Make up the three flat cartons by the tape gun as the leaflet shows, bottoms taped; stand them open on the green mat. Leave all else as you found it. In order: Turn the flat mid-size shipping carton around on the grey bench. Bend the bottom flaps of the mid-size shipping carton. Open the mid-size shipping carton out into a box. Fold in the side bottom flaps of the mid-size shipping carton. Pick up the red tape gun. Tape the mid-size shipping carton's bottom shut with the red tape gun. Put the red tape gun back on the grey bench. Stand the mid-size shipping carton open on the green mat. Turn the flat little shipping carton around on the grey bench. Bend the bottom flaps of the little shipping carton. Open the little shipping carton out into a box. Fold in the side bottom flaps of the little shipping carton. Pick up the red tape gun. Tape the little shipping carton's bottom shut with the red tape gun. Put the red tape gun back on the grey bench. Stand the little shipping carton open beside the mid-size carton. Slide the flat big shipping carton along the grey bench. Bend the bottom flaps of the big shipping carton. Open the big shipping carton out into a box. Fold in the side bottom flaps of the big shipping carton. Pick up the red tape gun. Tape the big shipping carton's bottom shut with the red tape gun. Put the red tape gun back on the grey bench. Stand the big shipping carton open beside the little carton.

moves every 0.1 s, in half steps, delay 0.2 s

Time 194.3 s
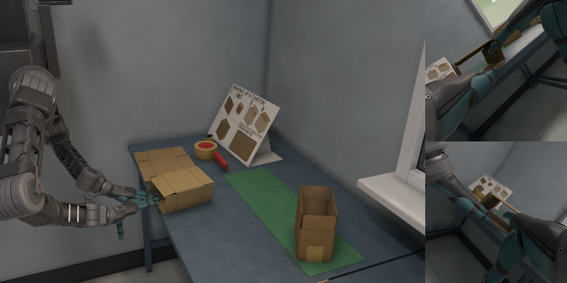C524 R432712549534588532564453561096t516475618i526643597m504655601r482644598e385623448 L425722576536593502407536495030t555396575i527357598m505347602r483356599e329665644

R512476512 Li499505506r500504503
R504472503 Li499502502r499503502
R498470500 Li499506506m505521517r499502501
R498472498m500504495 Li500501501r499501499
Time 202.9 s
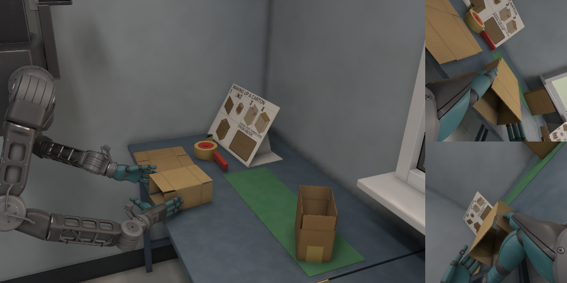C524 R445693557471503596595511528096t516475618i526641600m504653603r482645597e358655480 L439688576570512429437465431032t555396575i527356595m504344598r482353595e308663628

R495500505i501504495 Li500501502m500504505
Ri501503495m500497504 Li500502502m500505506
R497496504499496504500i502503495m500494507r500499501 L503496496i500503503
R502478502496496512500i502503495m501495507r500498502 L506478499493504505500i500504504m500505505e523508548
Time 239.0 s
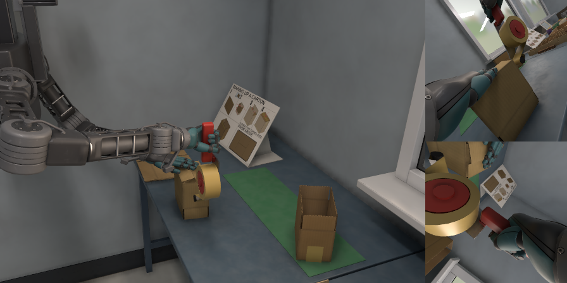C524 R509624525599516497501512599000t537575598i519539576m505535567r491531565e399588442 L464686576544589490414546522032t555396574i527353592m506346601r483355597e352658645

Lt502501500i500508508r499504504
Lt502501500i500507508m497506507
Lt501500500i501507507r499505505
Lt499500500i501507507
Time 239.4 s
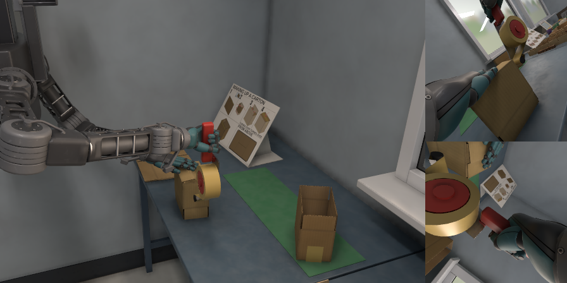C524 R509624525599516497501512599000t537575598i519539576m505535567r491531565e399588442 L464686576544589490414546522030t556396574i526356596m505347602r483355598e352658645

Lm497505505
R491508507500502502500 Li501507507m497505505r499504504
R482518523500504502500 Lt500500501
R477524532500504502500 Li502507508m497506506
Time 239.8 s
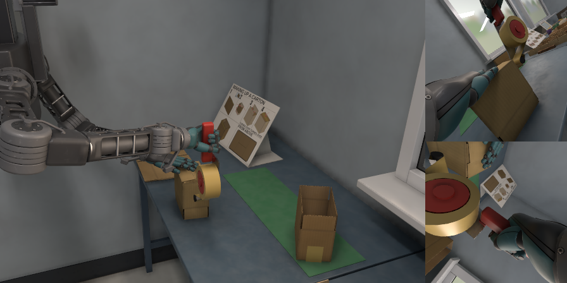C524 R509624525599516497501512599000t537575598i519539576m505535567r491531565e399588442 L464686576544589490414546522030t557397574i526357597m505347602r483356598e352658645

R479520530 Lt499500500r499504504
R486510527498502502500 Lt500500499i502506507
R488502525 Lt499499500
R490498523
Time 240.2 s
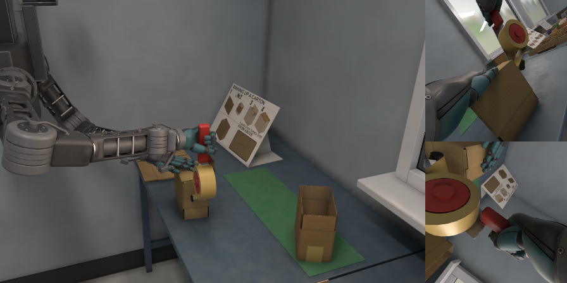C524 R506628530599516495503513599000t537575598i519539576m505535567r491531565e401589443 L464686576544589490414546522030t557397575i526357597m504347602r483356598e352658645

R490498525 Li502506506m497505505
R492496527498500502500 Li502505506
R489494529
R490496525502500502500 Li503507506
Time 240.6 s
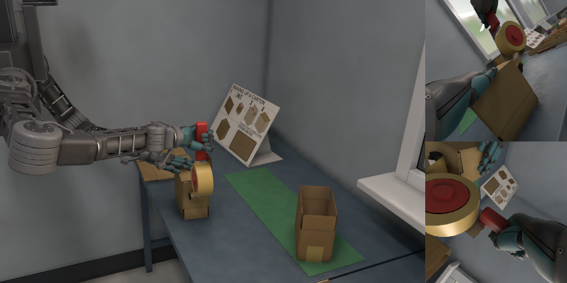C524 R504628535599516494504514599000t537575598i519539576m505535567r491531565e404590445 L464686576544589490414546522029t556396574i526357597m504347602r482356598e352658645

R493498515 Li502510509r499504504
Li503508507m498505506
Li503505505
Li503505505r500504504
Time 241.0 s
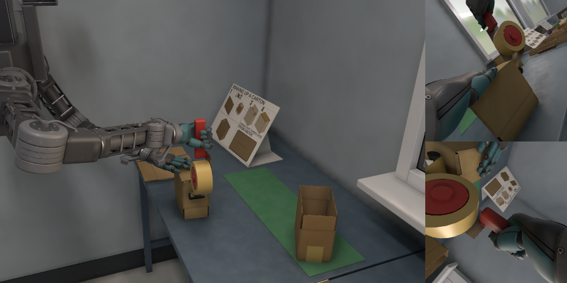C524 R503627538599515493504518598000t537575598i519539576m505535567r491531565e406590446 L465686576545589489414546521029t556396574i526357597m504347602r482356598e352658645

R495488508 Lm499504504r500504505
R495474512 Li503506506
R495464514508500505500 Lr500504504
R495460512508500505500 Li504506506m499505505r500503504
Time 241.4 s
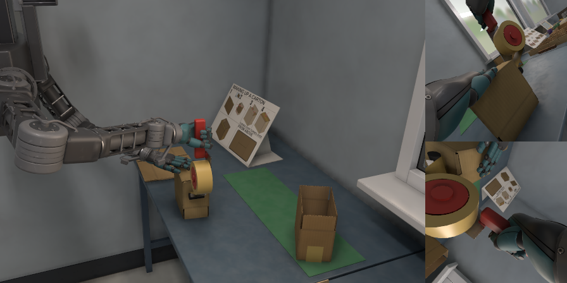C524 R503627539599515494504518598000t537575598i519539576m505535567r491531565e406590446 L464686576544589490414546521029t556396574i526357597m504346602r482356598e352658645

R493458511508500503500e500484498
R493458511508500503500
R492462519504500502500 Li503506507r500503503
R490470527498502502500 Lm499505505
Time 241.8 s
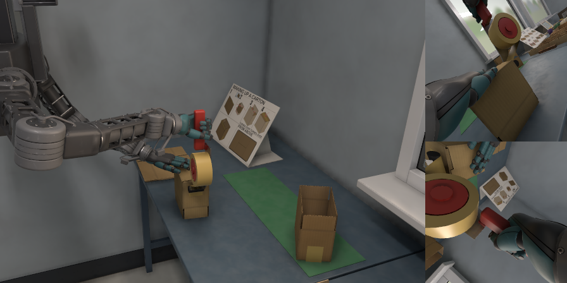C524 R503619540599514494503520598000t537575598i519539576m505535567r491531565e406587446 L464686577544589490413546521029t556396574i527357597m504347602r482355597e352658645

R487476537490502499500
R486482545486502497500 Lt500500501
R484490551482500496500 Li503506506m499506506r500504504
R481494555476500494500
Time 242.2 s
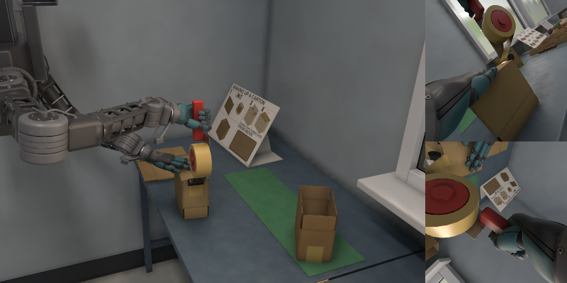C524 R501613544599512493504527596000t537575598i519539576m505535567r491531565e408585448 L464686577544589489413546521029t556396574i527356597m504347602r482355597e352658645

R481498557476502494500 Lt501501501m499506507
R481504561478502494500e550488552 Lt500500501m499505506
R481508563478500496500e549484558
R480510565478500496500e549488562 Lt501500500
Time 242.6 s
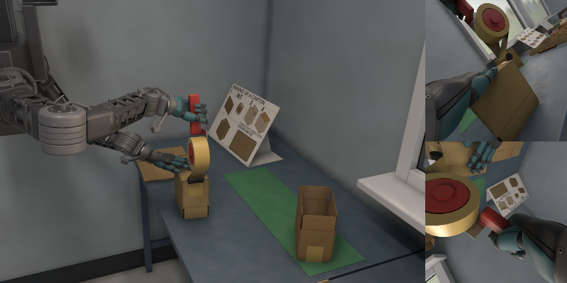C524 R498611555600505491506543590000t537575598i519539576m505535567r491531565e417583455 L465686577544589489414546521029t556396575i527357597m504347602r482355597e352658645

R480512565480500496500e545492562
R478514568482500496500e544492568
R476516570486500497500e542496576 Lt499500500
R476520572488502497500e539498580 Lt498500500i503505505
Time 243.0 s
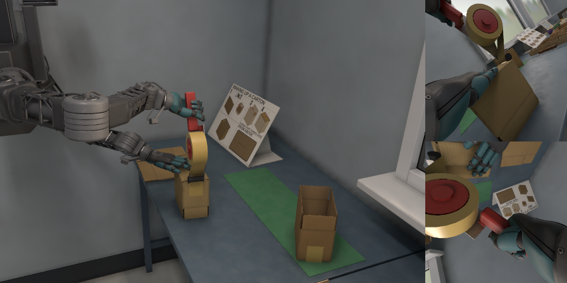C524 R495612568600498491508559580000t537575598i519539576m505535567r491531565e427580468 L465686577544589489414546521030t557397574i527357597m504347602r482355597e352658645

R478520570488502497500e535502581 L492518501t497499500
R478520564488502497500e528500573 L492514503i502505505
R482518549494500499500 L484504501t498500500r500503504
R487514531500500500500 L472490502501502508500t501501500e496498518
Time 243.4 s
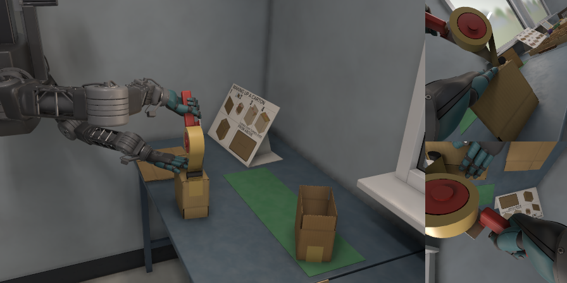C524 R491614582599493492511570571000t537575598i519539576m505535567r491531565e435579484 L464686577544589490414546521030t557397574i528357597m504347602r482355597e352658645

R492510519502500500500 L448484496t501500500e478496520
R495512516 L422486491t500499500i500503503m500503503r500501500
R493512517502500500500 L411488484t500499500i498498498m501502502r500498497
R490514523500502500500 L415490483i498495496m501497496r500497496
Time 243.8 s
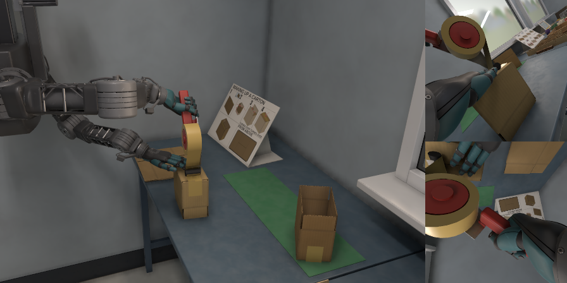C524 R489616590599491492512574566000t537575598i519539576m505535567r491531565e438578493 L459683577542590490413543522026t556396574i529361601m503351606r482358601e350659648

R487518539496502500500 L439494483t501501500i498495495m501495495
R485524553492500499500 L467498483m500495495
R483526563488500497500 L490498481
R480528567488500495500 L502500480
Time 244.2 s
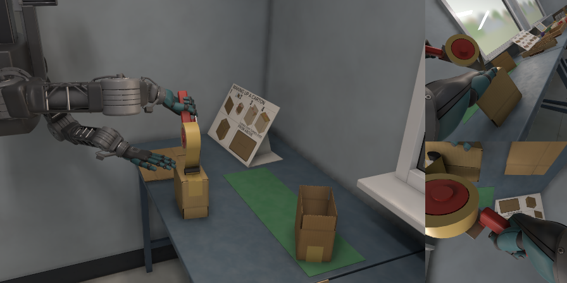C524 R487617595599489493513577563000t537575598i519539576m505535567r491531565e440578500 L442682573541591490412542522028t555396574i527357598m504349604r482356598e339662649

R478530570488500495500 L508502481t499499500
R480532569488500497500 L513500483
R480532567488500497500 L523500488
R480532565488500497500e487516581 L537502493e533492493
